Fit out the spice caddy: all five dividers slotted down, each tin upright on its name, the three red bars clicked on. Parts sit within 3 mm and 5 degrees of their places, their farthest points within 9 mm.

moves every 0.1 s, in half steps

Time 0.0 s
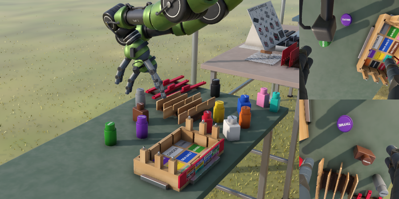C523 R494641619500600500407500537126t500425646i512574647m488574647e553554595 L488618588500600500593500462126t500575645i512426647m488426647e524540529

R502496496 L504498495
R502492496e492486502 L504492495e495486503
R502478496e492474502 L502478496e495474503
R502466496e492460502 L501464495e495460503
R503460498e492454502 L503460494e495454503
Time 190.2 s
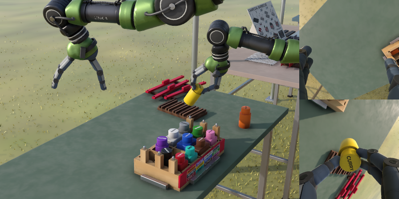C523 R544635614448584517416446504026t500478645i512521646m488522647e643590587 L444604545484599505597515519126t500575645i512426647m488426647e518537511

R432484403441554523500
R434488400439552515500
R439490396439554503500
R444492393441554490500
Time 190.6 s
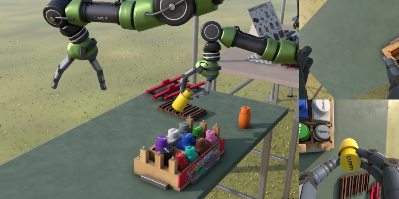C523 R534633599445583507427447543026t500478645i512521646m488522647e637592590 L444604545484599505597515519126t500575645i512426647m488426647e518537511

R448492391446556479500
R453496388451558468500
R455498380459560462500
R460502373468560456500
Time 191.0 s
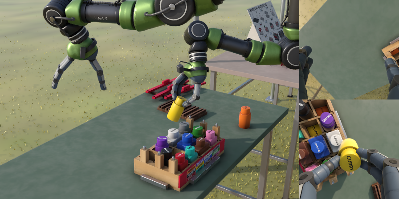C523 R526632580460592499442476578026t500478645i512521646m488522647e623593593 L444604545484599505597515519126t500575645i512426647m488426647e518537511

R466508362477562453500
R472516357484560454500
R479532366495556456500
R486548385501546462500
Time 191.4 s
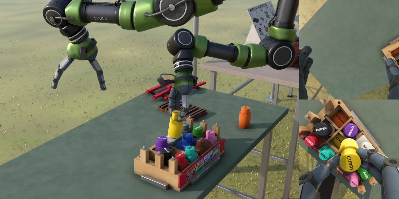C523 R521635557487599500470496595026t500478645i512521646m488522647e608593590 L444604545484599505597515519126t500575645i512426647m488426647e519537511

R492556423505532474500
R496554461503520485500
R499536487
R501518497499504498500
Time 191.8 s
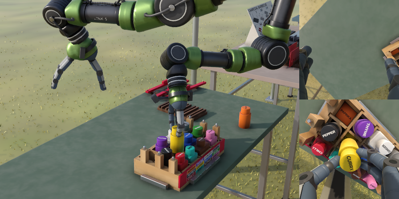C523 R521645547500600503485497599026t500478645i512521646m488522647e601591587 L444604544484599505597515519126t500575645i512426647m488426647e519537511

R500504500500500500500
hold
hold
hold
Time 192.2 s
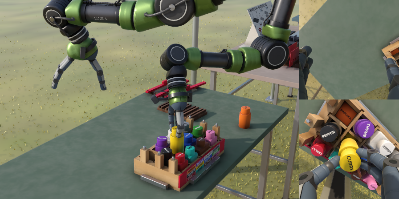C523 R520645547500600503484497599026t500478645i512521646m488522647e601591587 L444604545484599505597515519126t500575645i512426647m488426647e519537511

R503498501
R503500501
R501504502
R501512502
R500520500
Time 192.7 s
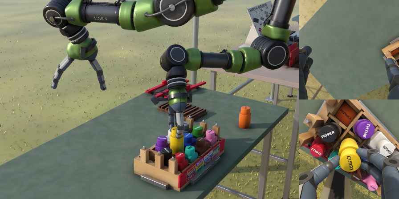C523 R520646547500600503484497599026t500478645i512521646m488522647e601591587 L444604545484599505597515519126t500575645i512426647m488426647e519537511

R502532499
R502544499
R503550501
R503548501
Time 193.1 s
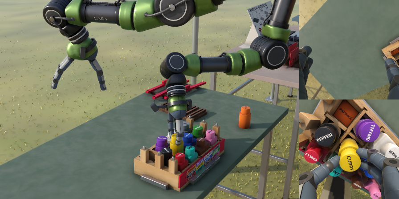C523 R520652547500600503484497599026t500478645i512521646m488522647e601591587 L444604544484599505597515519126t500575645i512426647m488426647e519537511

R503538501
R502526499
R502514499
hold
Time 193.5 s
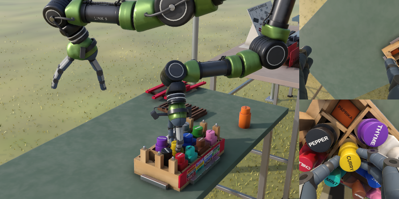C523 R520659547500600503484497599026t500478645i512521646m488522647e600591587 L444604545484599505597515519126t500575645i512426647m488426647e519537511

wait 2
Rt500510497i500491497m500490497
Rt500499500i500499500m500499500
R502498499t500499500i500502500m500501500
R502496499t500498500i500503500m500503500
R502482499t500497500i500504500m500504500
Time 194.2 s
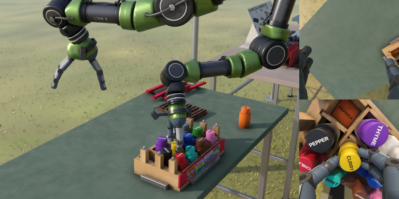C523 R520659547500600503484497599032t500475645i512524647m488525647e600591587 L444604545484599505597515519126t500575645i512426647m488426647e519537511

R502460499t500493500i500508500m500507500
R502432499
R503414501
R503414501i500502500
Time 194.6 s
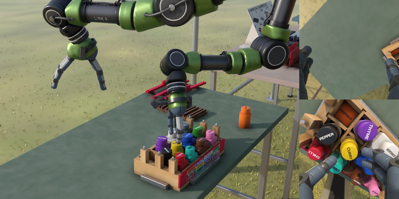C523 R520647547500600503484497599045t500469645i512531647m488531647e601591587 L444604544484599505597515519126t500575645i512426647m488426647e519537511

R503430501
R503458501
hold
R502494499
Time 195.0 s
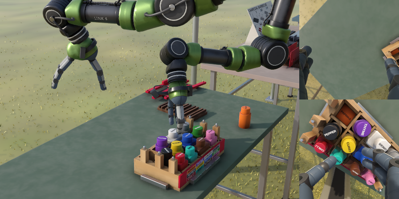C523 R520640547500600503484497599045t500469645i512531647m488531647e601591587 L444604544484599505597515519126t500575645i512426647m488426647e519537511

hold
hold
B499499501
B496495509
B489486525
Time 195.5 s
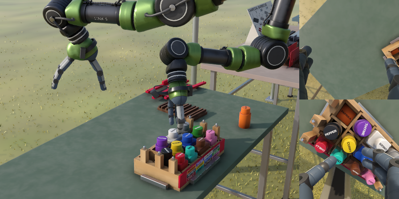C523 R521640546500600503483497599045t500469645i512531647m488531647e601591587 L445604543484599505597515520126t500575645i512426647m488426647e520537511

B481476542
B474467555
B471462563
B470460566
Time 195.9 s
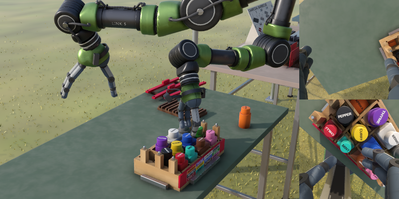C523 R532640541499600503468497595045t500469645i512531647m488531647e605591594 L457604526483599503592515535126t500575645i512426647m488426647e537538505

B471462564
B474467557
B480474546
B488484530
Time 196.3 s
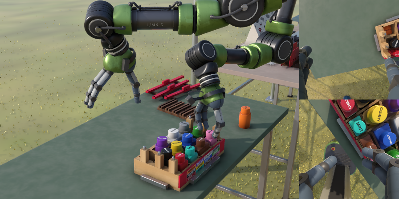C523 R546640538499600503453497588045t500469645i512531647m488531647e608591601 L476604511483598500585515550126t500575645i512426647m488426647e556536503

B495493513
R500500496
hold
hold
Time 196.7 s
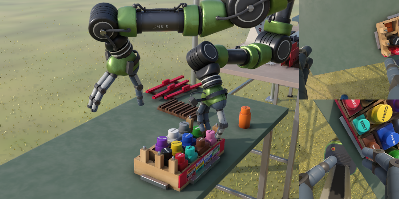C523 R547640537499600503451497587045t500469645i512531647m488531647e608591602 L477604508483599499584515552126t500575645i512426647m488426647e558537502

hold
hold
hold
hold
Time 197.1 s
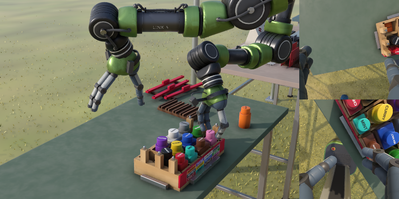C523 R548640537499600503451497587045t500469645i512531647m488531647e608591602 L477604508483599499584515552126t500575645i512426647m488426647e558537502

hold
hold
hold
hold
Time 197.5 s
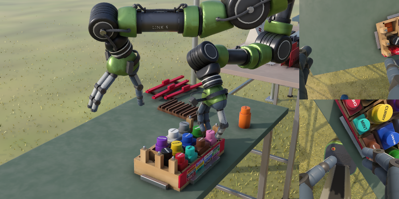C523 R547640537499600503451497587045t500469645i512531647m488531647e608591602 L477604508483599499584515552126t500575645i512426647m488426647e558537502

hold
R504500500498494504500
R507500496495484507500
R511500491491472512500
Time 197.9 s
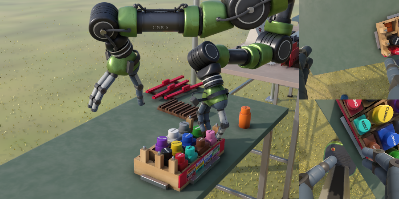C523 R548640536497600502448497585045t500469645i512531647m488531647e609591603 L477604508483599499584515552126t500575645i512426647m488426647e558537503

R516496491487462517500
R520494491484450524500
R524494493480440530500
R525492495478434534500
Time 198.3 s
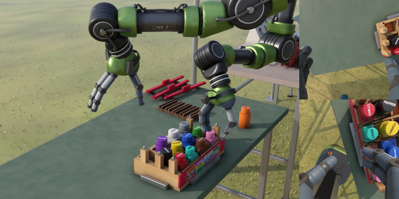C523 R550640534485598490427496568045t500469645i512531647m488531647e613592606 L477604508483599499584515552126t500575645i512426647m488426647e558537502

R524492497479434535500
R523492503479436535500
R523494507482438536500
R521494513483440538500
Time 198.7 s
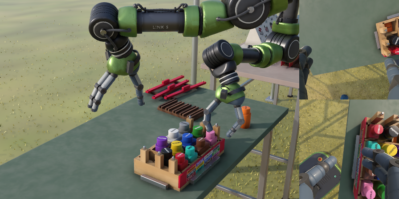C523 R553638534472591470408484537045t500469645i512531647m488531647e620593611 L477604508483599499584515552126t500575645i512426647m488426647e558537502

R522494517486442539500
R522496526490442538500
R524496532493444539500
R523498540495444540500
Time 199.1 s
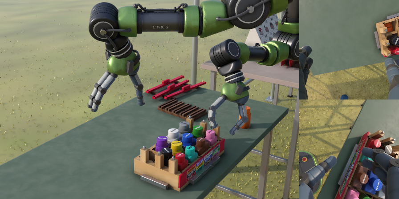C523 R557638538466581452407464506045t500469645i512531647m488531647e628593618 L477604508483599499584515552126t500575645i512426647m488426647e558537502

R524500544500446539500
R524504553503446537500
R525508559508446537500
R529510569512446537500
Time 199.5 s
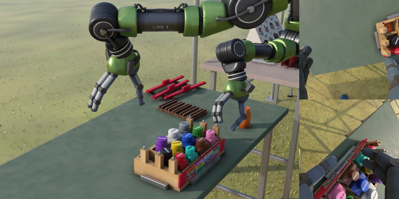C523 R560638545465574442418446480045t500469645i512531647m488531647e637592623 L477604508483599499584515552126t500575645i512426647m488426647e558537502

R531512577516446535500
R534516586522446533500
R537518594527448530500
R540520604532448527500
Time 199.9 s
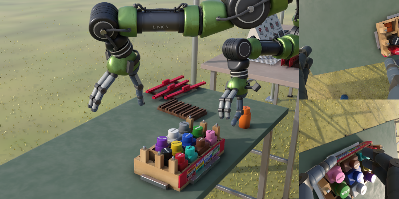C523 R566641561470574439446435448045t500469645i512531647m488531647e648589628 L477604508483599499584515552126t500575645i512426647m488426647e558537502

R543522614537446524500
R548522622543446519500
R555520633549446516500
R561514643554446510500
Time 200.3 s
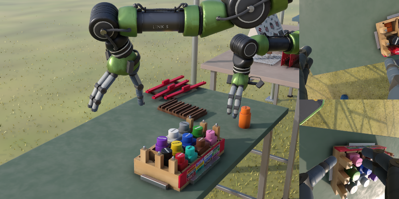C523 R574645582479584449475445420045t500469645i512531647m488531647e661584630 L477604508483599499584515552126t500575645i512426647m488426647e558537502

R568510652558446503500
R574502654562450496500
R575494648562454491500
R567486630556462488500
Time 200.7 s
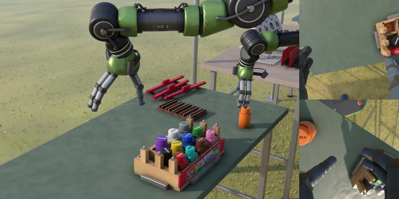C523 R586646609491597476503476403045t500469645i512531647m488531647e674577629 L477604508483599499584515552126t500575645i512426647m488426647e558537502

R557484606546470487500
R542484575533478490500
R528488548523486491500
R517494525
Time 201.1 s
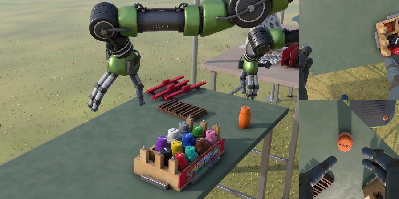C523 R594644624499600496517496402045t500469645i512531647m488531647e681573627 L477604508483599499584515552126t500575645i512426647m488426647e558537502

hold
hold
hold
hold
hold
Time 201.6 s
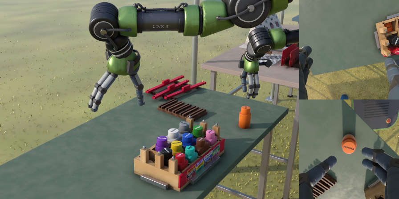C523 R595643626501600500519500402045t500469645i512531647m488531647e681573627 L477604508483599499584515552126t500575645i512426647m488426647e558537502

R500514500
R498532501
R498556501501500502500
R500570500
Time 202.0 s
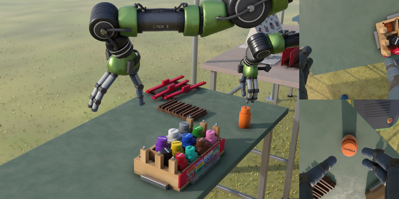C523 R595648626501600500519500402045t500469645i512531647m488531647e680574626 L477604508483599499584515552126t500575645i512426647m488426647e558537502

R503572501
R503562501
R503544501
R502530499
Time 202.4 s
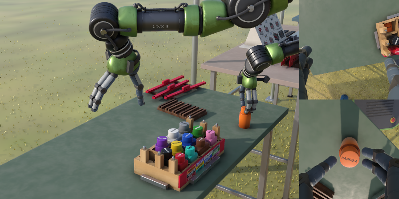C523 R594659626500600500519500402045t500469645i512531647m488531647e678576626 L477604508483599499584515552126t500575645i512426647m488426647e558537502

R502516499
hold
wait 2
Rt500503501i500496500m500495500
Rt500504501i500495500m500494500
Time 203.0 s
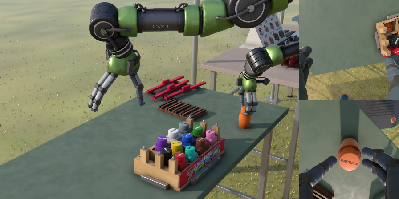C523 R594662626500600500519500402045t500469645i512531647m488531647e677576626 L477604508483599499584515552126t500575645i512426647m488426647e558537502

Rt500504501i500495500m500494500
Rt500505500i500495500m500494500
Rt500506500i500495500m500494500
Rt500506500i500495500m500494500
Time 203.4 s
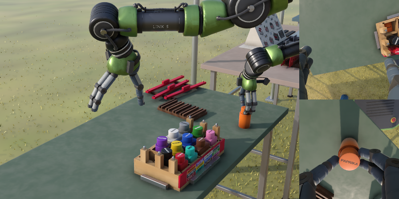C523 R594662626500600500519500402032t500475646i512524647m488523647e677576626 L477604508483599499584515552126t500575645i512426647m488426647e558537502

Rt500501500i500495500m500497500
Rt500505498i500497499m500496498
Rt500513495i500491497m500490496
Rt500521492i500486495m500484494
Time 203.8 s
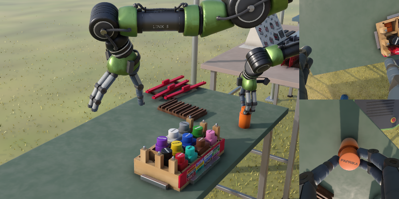C523 R595662626500600500519500402028t500476645i512522647m488521647e677576626 L477604508483599499584515552126t500575645i512426647m488426647e558537502

R502496499t500523491i500484494m500482494
R502480499500498500500
R501460497500496500500t500521492i500483494
R493430492500490500500
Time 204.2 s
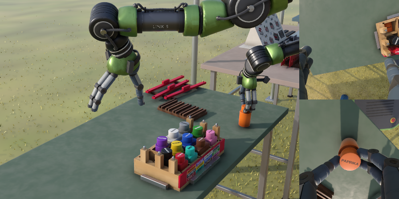C523 R594659626500600500519500402026t500478645i512522646m488521647e678575626 L477604508483599499584515552126t500575645i512426647m488426647e558537502

R481408483500482500500
R458396464500472500500
R437398444500464500500
R416412424500458500500
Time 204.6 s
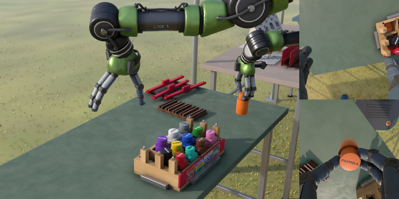C523 R590645622500600500531500405026t500478645i512522646m488521647e675576632 L477604508483599499584515552126t500575645i512426647m488426647e558537502

R406426414499454498500
R397442407497452499500
R395454404497448499500
R392466403498446501500
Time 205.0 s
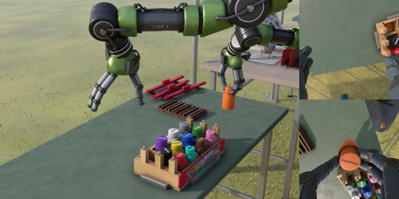C523 R571632605501600500559499419026t500478645i512522646m488521647e657586632 L477604508483599499584515552126t500575645i512426647m488426647e558537502

R391472401500444500500
R390478402500442500500
R388482401497442499500
R388488401497442499500
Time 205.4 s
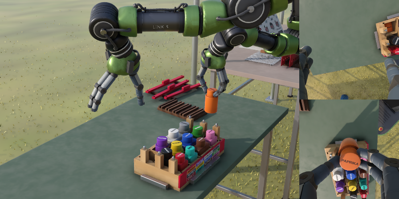C523 R551628588502600500583499444026t500478645i512522646m488521647e637592622 L477604508483599499584515552126t500575645i512426647m488426647e558537502

R388490401497442499500
R388494401498444501500
R388496401498446501500
R388496401498448501500
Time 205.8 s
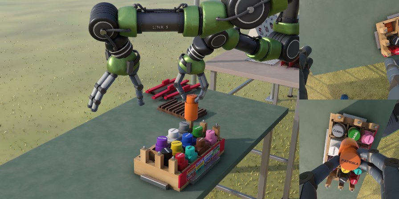C523 R531627571503600500597497475026t500478645i512522646m488521647e618593611 L477604508483599499584515552126t500575645i512426647m488426647e558537503

R388498401498450501500
R390498402498454501500
R393500405498458501500
R403506413498466501500
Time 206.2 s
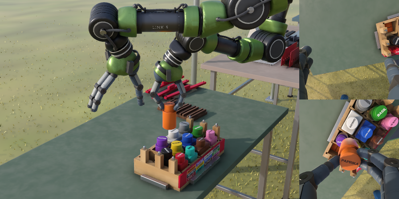C523 R512627554503600501600497503026t500478645i512522646m488521647e600589599 L477604508483599499584515552126t500575645i512426647m488426647e558537503

R420516426498474501500
R448528451498484501500
R474536476498490501500
R493528492
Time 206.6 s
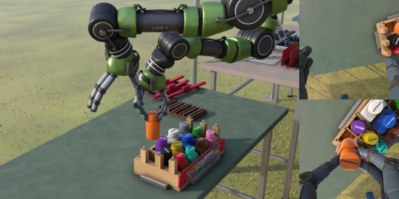C523 R500631543503600501599497516026t500478645i512522646m488521647e589584592 L477604508483599499584515552126t500575645i512426647m488426647e558538503

hold
R501504502
hold
hold
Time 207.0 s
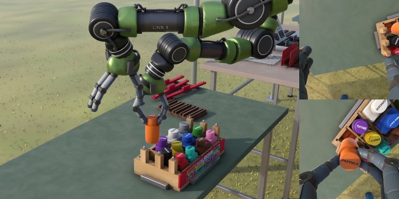C523 R500633543503600501599497517026t500478645i512522646m488521647e589584592 L477604508483599499584515552126t500575645i512426647m488426647e558538503

R502548503
R501592506
R502600508
R503572505501500502500
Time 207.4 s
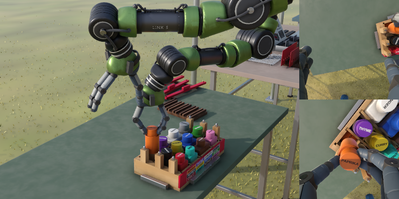C523 R500645544503600501599497517026t500478645i512522646m488521647e589584592 L477604508483599499584515552126t500575645i512426647m488426647e558537502

R504552502
R503550501
R503548501
R502542499
